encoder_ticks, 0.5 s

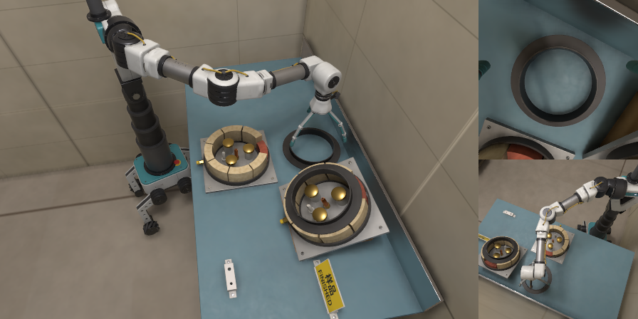R joints 84 60 -88 63 89 -84 116, 604 -608 104, 0 0 -100, -39 -92 0, 175, tips 0 -125 183, 108 62 182, -107 62 182. Torso joints 377. Base. Camera -58 -1292 1086, 26 57 -78, 89 -45 -4
3001,2734,1047,2764,3056,1090,3363,175,0,-125,183,108,62,182,-107,62,182,377,0,0,2048

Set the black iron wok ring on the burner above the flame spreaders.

2980,2728,1048,2755,3055,1111,3361,175,0,-105,194,91,53,195,-90,52,195,377,0,0,2048
